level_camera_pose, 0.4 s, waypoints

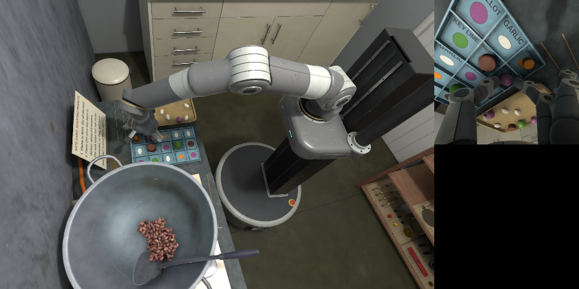R -134 922 542, 8 99 15, -86 -1 52, 27, tips 0 -27 176, 30 108 170, 0 24 179, -30 108 170. Base. Camera 950, 16 86 49, 98 -18 0
R467730386508599515414499552027t500500500i500500500m500500500r500500500 B500500500

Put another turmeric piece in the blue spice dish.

R465722389505599511416498555038t500495500i500512491m500506500r500512491
